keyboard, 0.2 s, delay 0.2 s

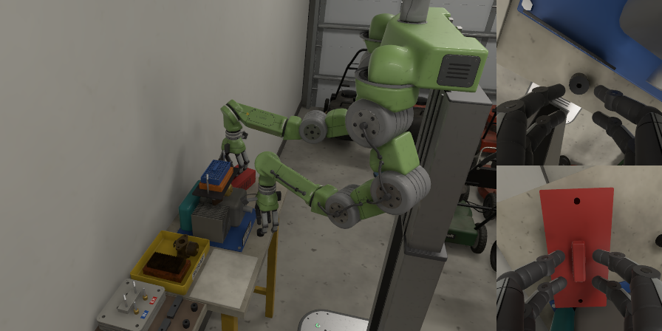R -54 814 1325, 1 100 0, 84 -1 -53, 32, tips 19 -24 147, 18 24 147, -18 24 147, -18 -24 147. L 66 873 1048, 1 100 0, -24 0 97, 33, tips 18 25 146, 18 -24 146, -18 -25 147, -18 25 146. Base. Camera 1771, 0 51 86, 100 0 0

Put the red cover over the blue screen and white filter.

R> f5
